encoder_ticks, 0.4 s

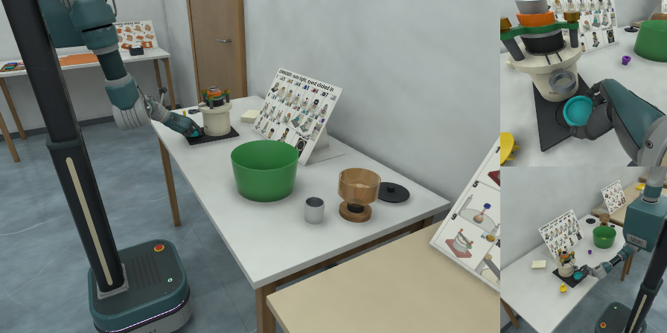R joints 8 2 -77 79 -43 -79 146, 364 146 781, 45 40 -80, 67 -74 1, 43, tips 16 8 124, 14 87 125, 6 44 63, -10 43 56, -22 42 51. Torso joints 844. Base. Camera 37 -1188 1333, 36 80 -48, 90 -43 -4
2142,2076,1173,2951,1559,1148,3712,43,16,8,124,14,87,125,6,44,63,-10,43,56,-22,42,51,844,0,0,2048

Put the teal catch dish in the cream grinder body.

2169,2046,1173,2906,1577,1159,3715,28,17,32,122,16,63,123,6,45,63,-10,43,56,-21,42,51,844,0,0,2048
